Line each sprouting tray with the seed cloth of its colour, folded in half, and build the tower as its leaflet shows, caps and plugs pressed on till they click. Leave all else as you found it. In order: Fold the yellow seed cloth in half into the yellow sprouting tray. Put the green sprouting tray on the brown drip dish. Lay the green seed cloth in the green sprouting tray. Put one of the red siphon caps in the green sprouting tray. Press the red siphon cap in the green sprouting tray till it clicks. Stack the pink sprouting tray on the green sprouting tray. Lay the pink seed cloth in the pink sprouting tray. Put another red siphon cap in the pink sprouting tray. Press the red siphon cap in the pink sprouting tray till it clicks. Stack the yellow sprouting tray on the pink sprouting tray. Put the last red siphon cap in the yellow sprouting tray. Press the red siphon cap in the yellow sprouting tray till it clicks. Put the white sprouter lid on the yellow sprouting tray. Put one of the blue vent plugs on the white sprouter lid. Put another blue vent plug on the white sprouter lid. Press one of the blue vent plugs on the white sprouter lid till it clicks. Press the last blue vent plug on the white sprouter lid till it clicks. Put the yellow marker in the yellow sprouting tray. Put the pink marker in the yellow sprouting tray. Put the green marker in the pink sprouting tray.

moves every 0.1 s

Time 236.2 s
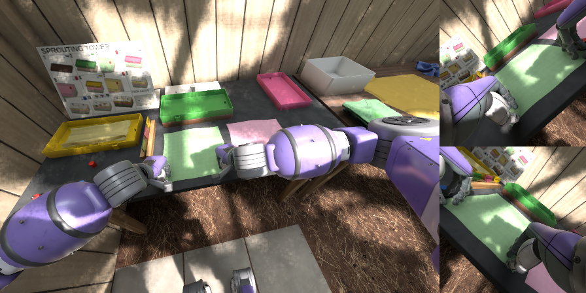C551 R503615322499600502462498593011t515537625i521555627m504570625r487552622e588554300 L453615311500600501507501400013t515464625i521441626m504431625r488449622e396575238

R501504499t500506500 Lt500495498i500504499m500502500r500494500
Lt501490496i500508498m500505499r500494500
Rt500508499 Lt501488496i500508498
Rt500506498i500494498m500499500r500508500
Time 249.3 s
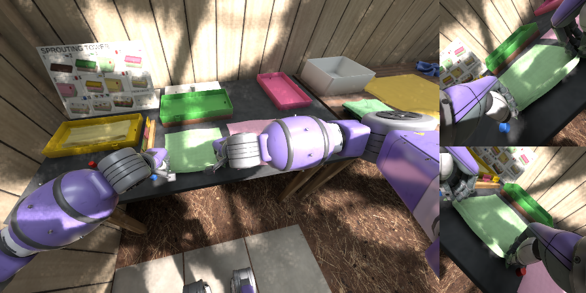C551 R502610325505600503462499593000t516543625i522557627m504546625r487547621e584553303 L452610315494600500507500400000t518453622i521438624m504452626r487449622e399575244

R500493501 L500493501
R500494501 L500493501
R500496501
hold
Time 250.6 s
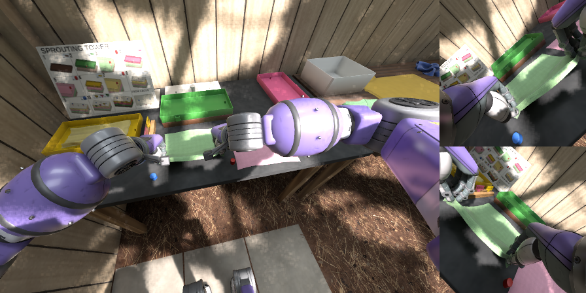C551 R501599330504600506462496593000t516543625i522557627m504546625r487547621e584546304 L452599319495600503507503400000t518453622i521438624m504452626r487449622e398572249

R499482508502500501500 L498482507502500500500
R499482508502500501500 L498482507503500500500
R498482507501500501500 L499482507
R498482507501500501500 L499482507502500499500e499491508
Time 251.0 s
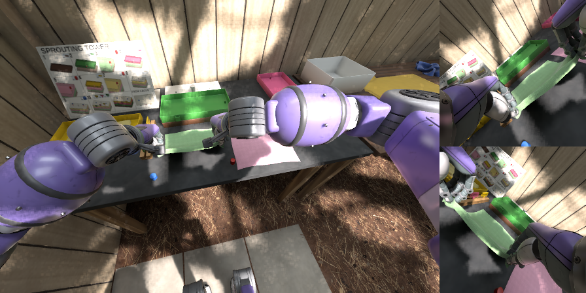C551 R500590333502600508463493592000t516543625i522557627m504546625r487547621e585543305 L451590323495600506507507400000t518453622i521438624m504452626r487449622e398570252

R499481507502500501500 L498480507503500499500
R499479506503500502500 L498479506503500500500
R499477505503500502500 L499477505503500500500
R499476505503500501500 L499476505503500500500i500502499
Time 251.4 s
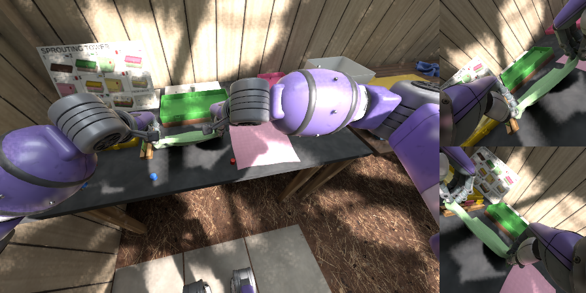C551 R499581336500599512463489592000t516543625i522557627m504546625r487547621e585540306 L450581326495599511507511401000t518453622i521438624m504452626r487449622e398566255

R499477505502500501500e500487502 L499477505503500500500
R498477505502500501500e502487502 L499477505503500500500
R499478505503500501500e500489502 L499478505502500500500
R499477505503500502500 L499477505503500500500
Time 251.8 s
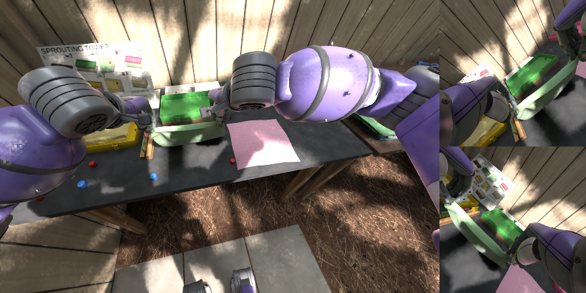C551 R499571339498599516463485592000t516543625i522557627m504546625r487547621e585534307 L450571328495599515507515401000t518453622i521438624m504452626r487449622e398562259

R499477505502500502500 L499477505503500499500
R499477505502500501500 L498477505503500499500
R500479502503500501500 L499479502503500500500
R500479500503500501500 L500479499503500501500
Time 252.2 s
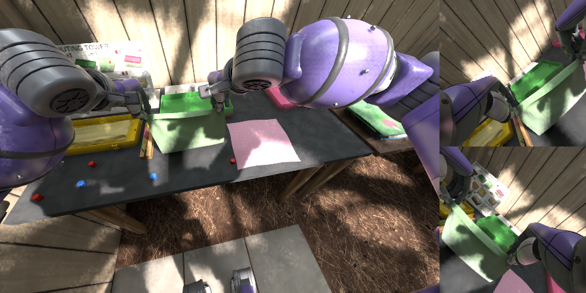C551 R498561340496598520463480591000t516543625i522557627m504546625r487547621e585530307 L449561330496598519507520402000t518453622i521438624m504452626r487449622e399559263

R501479498503500500500 L501479498503500501500
R501479497503500500500 L501479498503500501500e499488506
R500479498503500501500 L500479497503500501500
R500480498503500501500 L500480497503500500500
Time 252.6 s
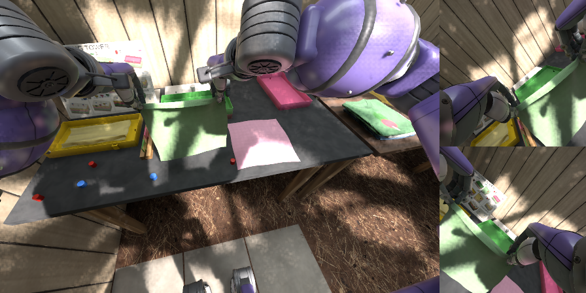C551 R499552340495597524463476590000t516543625i522557627m504546625r487547621e585527307 L449552329494597524507524403000t518453622i521438624m504452626r487449622e398554265

R500488498 L501488499
hold
R500500501
hold
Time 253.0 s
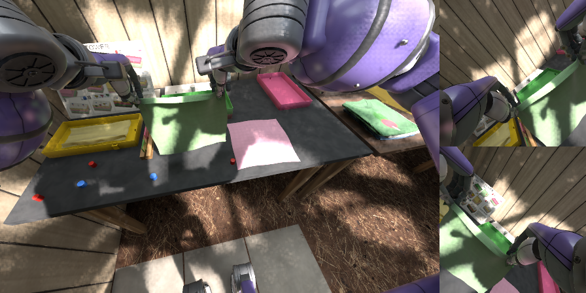C551 R499549339495597525463475590000t516543625i522557627m504546625r487547621e584526307 L450549329495597525507525404000t518453622i521438624m504452626r487449622e399553266

hold
B507498500
B520495500
B535491500
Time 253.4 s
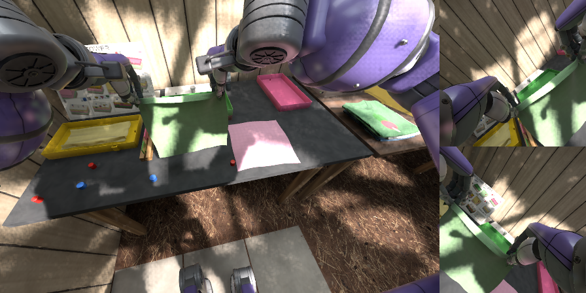C551 R499549340495596526463474589000t516543625i522557627m504546625r487547621e585526309 L450549329495597526507526404000t518453622i521438624m504452626r487449622e399553268

B546489500
B554487500
B557486500
B552487500
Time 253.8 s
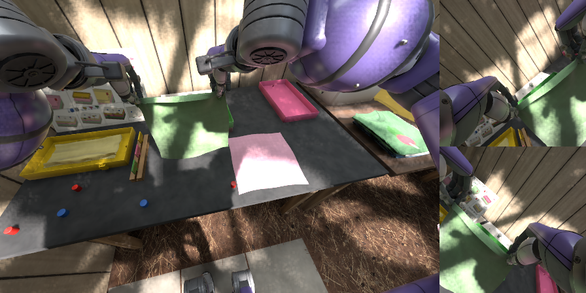C551 R499549340495597525463475590000t516543625i522557627m504546625r487547621e585526307 L450549329495597525507525404000t518453622i521438624m504452626r487449622e399553266

L500499499 B543489500
B531492500
B517496500
hold
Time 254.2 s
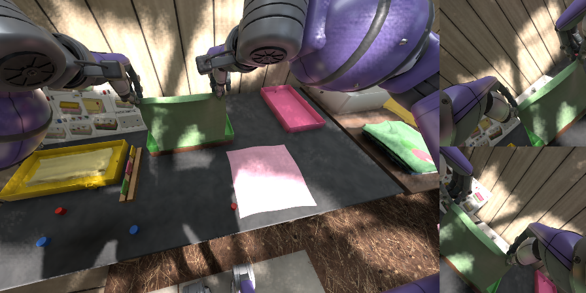C551 R499549339495597525463475590000t516543625i522557627m504546625r487547621e584525306 L450549329495597525507525403000t518453622i521438624m504452626r487449622e399553266

hold
hold
hold
hold
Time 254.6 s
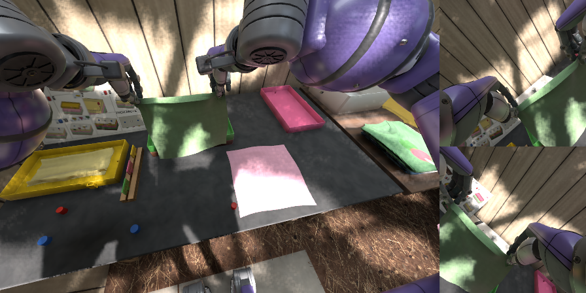C551 R499549340495597525463474590000t516543625i522557627m504546625r487547621e584526307 L450549329495597525507525404000t518453622i521438624m504452626r487449622e399553267

hold
hold
hold
hold
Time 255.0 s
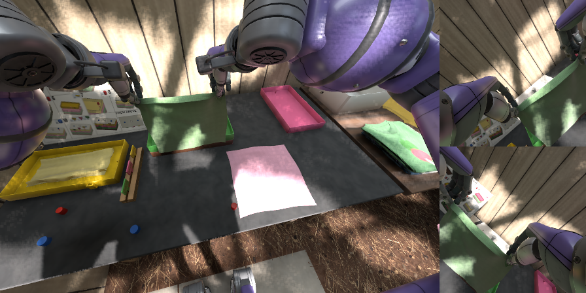C551 R499549340495597525463475590000t516543625i522557627m504546625r487547621e584526307 L450549329495597525507525404000t518453622i521438624m504452626r487449622e399553267

hold
hold
hold
hold
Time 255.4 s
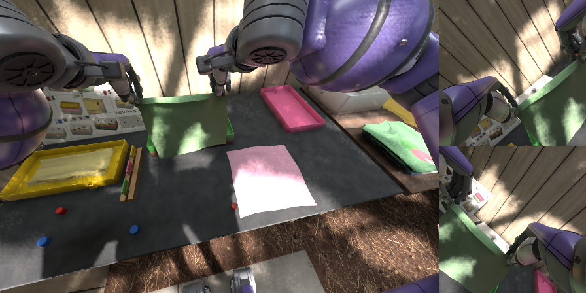C551 R499549340495597525463475590000t516543625i522557627m504546625r487547621e584526307 L450549329495597525507525404000t518453622i521438624m504452626r487449622e399553266

hold
hold
hold
hold
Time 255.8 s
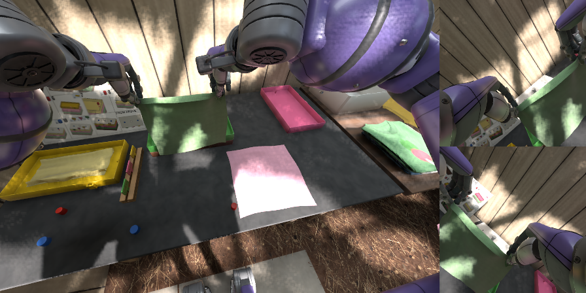C551 R499549340495597525463475590000t516543625i522557627m504546625r487547621e584526307 L450549329495597525507525404000t518453622i521438624m504452626r487449622e399553266

hold
hold
hold
hold
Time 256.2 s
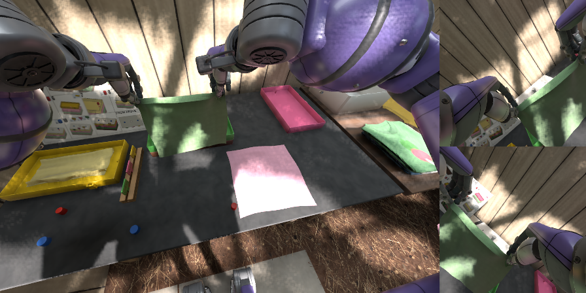C551 R499549340495597525463475590000t516543625i522557627m504546625r487547621e584526307 L450549329495597525507525404000t518453622i521438624m504452626r487449622e399553266

hold
hold
hold
hold
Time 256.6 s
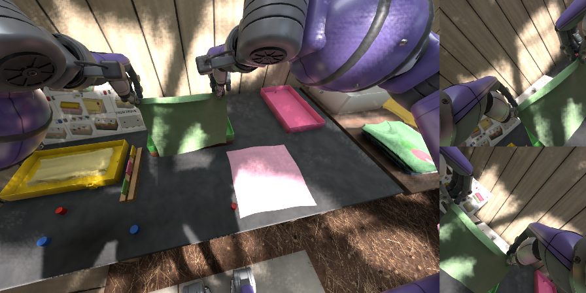C551 R499549340495597525463475590000t516543625i522557627m504546625r487547621e584526307 L450549329495597525507525404000t518453622i521438624m504452626r487449622e399553266

hold
hold
hold
hold
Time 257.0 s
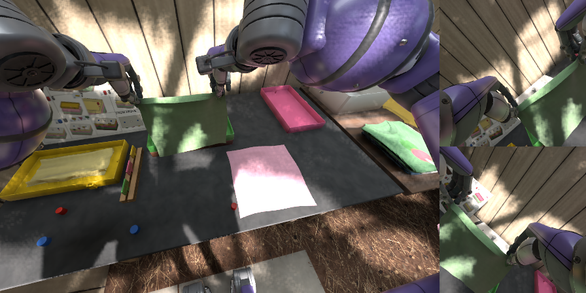C551 R499549340495597525463475590000t516543625i522557627m504546625r487547621e584526307 L450549329495597525507525404000t518453622i521438624m504452626r487449622e399553266

hold
hold
hold
hold
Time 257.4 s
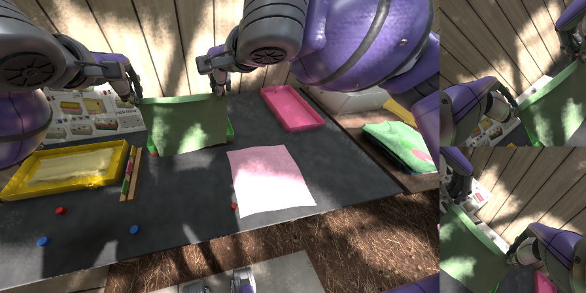C551 R499549340495597525463475590000t516543625i522557627m504546625r487547621e584526307 L450549329495597525507525404000t518453622i521438624m504452626r487449622e399553266

hold
hold
hold
hold
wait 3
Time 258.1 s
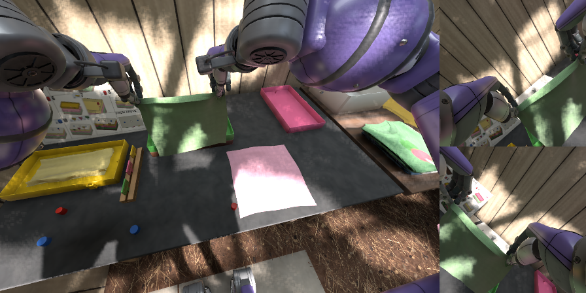C551 R499549340495597525463475590000t516543625i522557627m504546625r487547621e584526307 L450549329495597525507525404000t518453622i521438624m504452626r487449622e399553266

R498501503 L498502503
R496503506499500500500 L495503506
R495504507 L494504508499500500500
R495504507 L494504508
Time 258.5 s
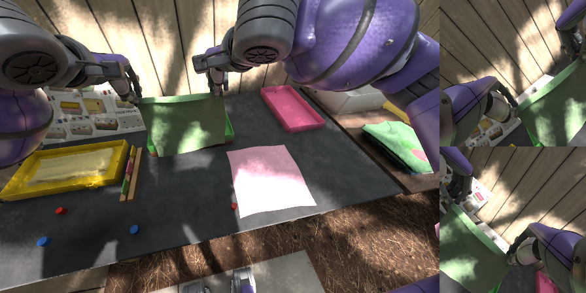C551 R497550342495597524463475590000t516543625i522557627m504546625r487547621e583526308 L448550331495597524507525403000t518453622i521438624m504452626r487449622e398553266

R495503507 L494504508499501500500
R495503507499500500500 L495503507
R496503508 L496503507
R498504508 L497503508
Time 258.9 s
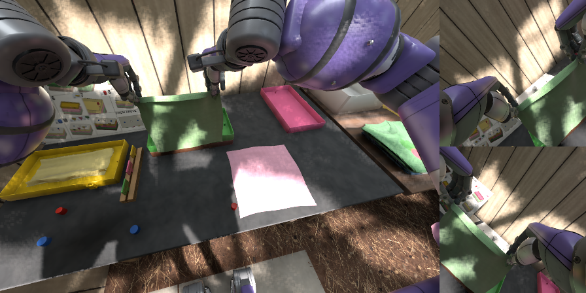C551 R495552345495597523463476590000t516543625i522557627m504546625r487547621e581527309 L446552335495597523506524403000t518453622i521438624m504452626r487449622e398554265

R499503508499500500500 L498503509499500500500
R498503509 L499503509
R498503509 L499503508
R498504508 L498503508
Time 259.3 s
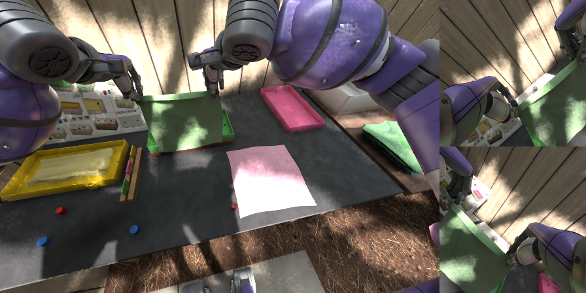C551 R494553349495597522463477590000t516543625i522557627m504546625r487547621e580528309 L445553338495597522506523403000t518453622i521438624m504452626r487449622e399554266

R498503508499500500500 L498503509499500500500
R498503509 L498503509
R499503509 L498503508
R499503508 L498504508
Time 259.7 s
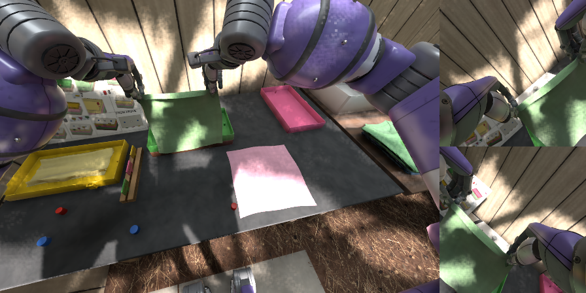C551 R494555352495598521463478591000t516543625i522557627m504546625r487547621e579529310 L444554342495598521506522403000t518453622i521438624m504452626r487449622e400554267

R499502508499500499500 L499504508499500499500
R498503508 L499503508
R498504509 L498504509499500500500
R498506509 L498506509
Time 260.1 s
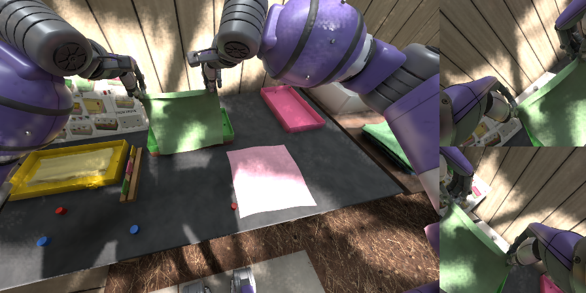C551 R493556356496598520463480591000t516543625i522557627m504546625r487547621e577530311 L443557346496598520506520402000t518453622i521438624m504452626r487449622e401554268

R498506509499500500500 L498506508
R498506508e498499501 L498506508499500500500
R498506508499500500500 L498506509
R499506509 L498506509
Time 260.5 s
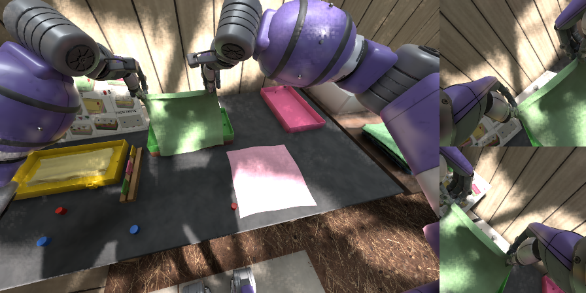C551 R492559360496598519463481591000t516543625i522557627m504546625r487547621e576530311 L443559350496598519506519402000t518453622i521438624m504452626r487449622e402555269

R499506509499500500500 L498506509499500499500
R498506508 L498506508
R498507508499500500500 L498506508
R498507508 L498506508499500500500
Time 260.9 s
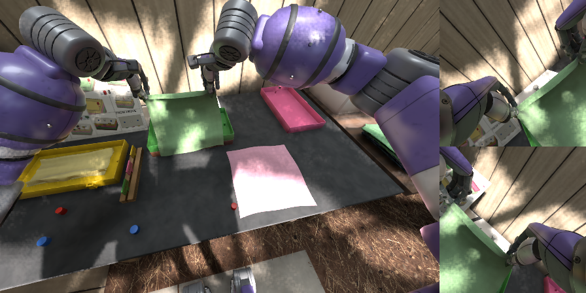C551 R491562363496598517463483591000t516543625i522557627m504546625r487547621e574531312 L442562353496598517506518402000t518453622i521438624m504452626r487449622e403556270

R498507508499500500500 L499507508
R499508507 L499508507499500500500
R499508506499500500500 L499509506
R499508506 L499508506499500500500
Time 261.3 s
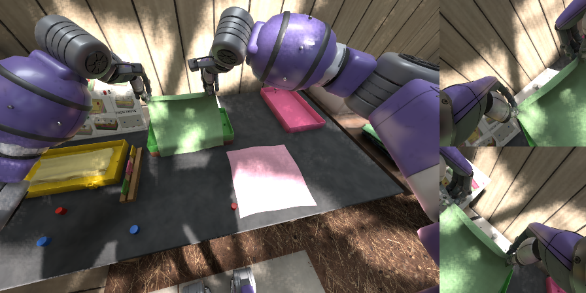C551 R491565366496599516463484592000t516543625i522557627m504546625r487547621e573533312 L441565356497599516506516401000t518453622i521438624m504452626r487449622e404556270

R498509507499500500500 L499509507
R499509507499500499500 L498508507499500500500
R499508506499500499500 L498508506
R499508506499500500500 L498508506499499499500
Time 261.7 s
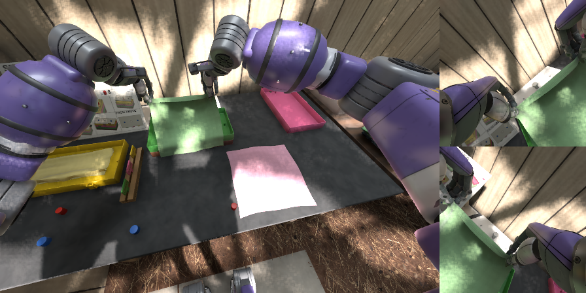C551 R490569369497599514463486592000t516543625i522557627m504546625r487547621e571534312 L441569359497599514506514401000t518453622i521438624m504452626r487449622e406557271

R498507507 L499508507
R498506509499500500500 L499506509499500500500
R498506509 L498505509
R498506509 L498505509
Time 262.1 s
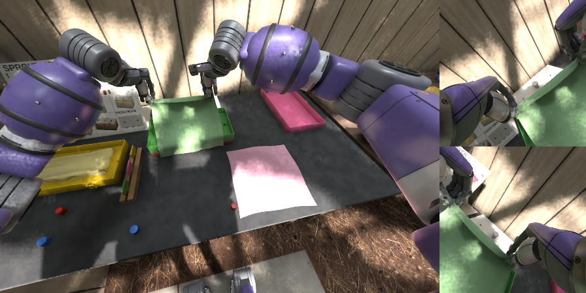C551 R489571372497599513463487592000t516543625i522557627m504546625r487547621e569535313 L440571362497599513507513401000t518453622i521438624m504452626r487449622e407557273

R499506509 L498506509
R498506509500500500500 L498506509500500500500
R498506509 L498505509
R499505509499500500500 L498505509499500500500
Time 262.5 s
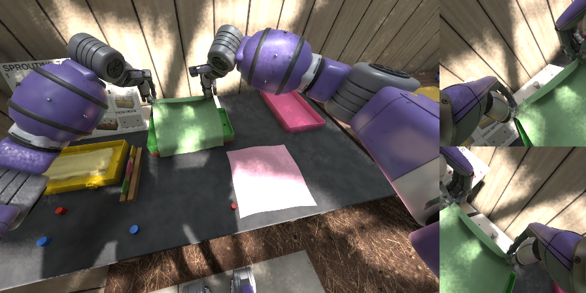C551 R488574376497599513463487592000t516543625i522557627m504546625r487547621e566537313 L439574366497599513507513401000t518453622i521438624m504452626r487449622e409557274

R499503505 L499504505
Re499496501
L500500500
hold
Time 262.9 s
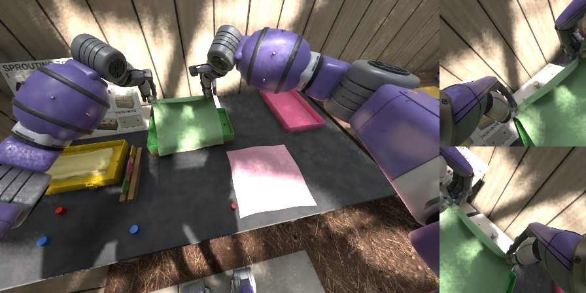C551 R488575378497599512463488592000t516543625i522557627m504546625r487547621e566536314 L439575367497599512507512401000t518453622i521438624m504452626r487449622e410557275

hold
hold
hold
hold
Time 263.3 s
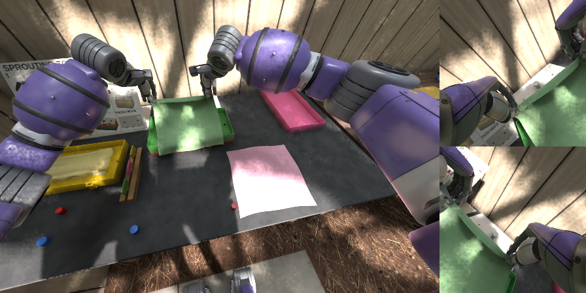C551 R488575377497599512463488592000t516543625i522557627m504546625r487547621e566536314 L439575367497599512507512401000t518453622i521438624m504452626r487449622e410557275

hold
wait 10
R499501503 L499501503
R499503506501500500500 L499503506501500500500e500497501
R499504507 L499504507
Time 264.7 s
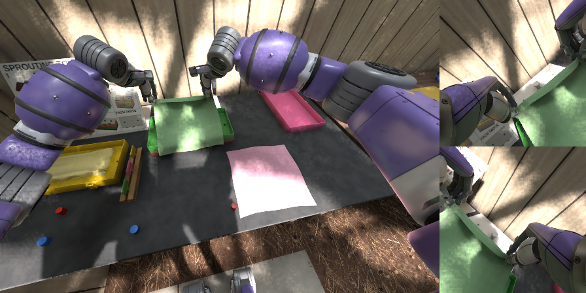C551 R488576379497599513463487592000t516543625i522557627m504546625r487547621e565536314 L439576369497599513507513401000t518453622i521438624m504452626r487449622e410557275

R499504508 L498503507501500500500
R498504507501500500500 L498504507
R498504507 L498504507501500500500
R498504507501500500500 L498504506
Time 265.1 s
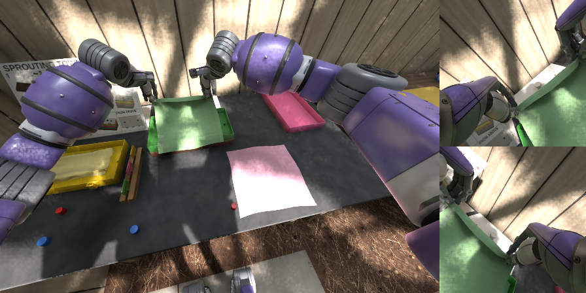C551 R487578382497599513463486592000t516543625i522557627m504546625r487547621e563537314 L438577372497599513507514401000t518453622i521438624m504452626r487449622e411557276

R499503507 L498503506501500500500
R499503506501500500500 L499503507
R499504507 L499504507501500500500
R499504507501500500500 L499504507
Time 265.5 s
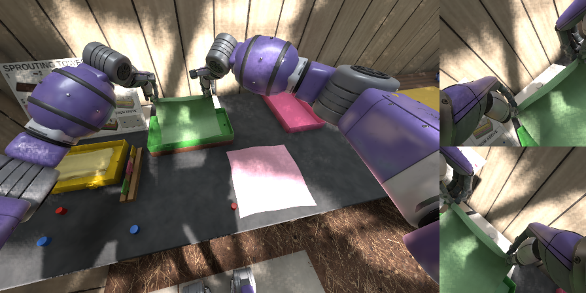C551 R487579386497599514463486592000t516543625i522557627m504546625r487547621e561538314 L437579375497599515506515401000t518453622i521438624m504452626r487449622e413557277

R499504507 L498504507501500500500
R498503507502500500500 L498503507502500500500
R498503507 L498502507502500501500
R498503508502500501500 L498502507502500501500
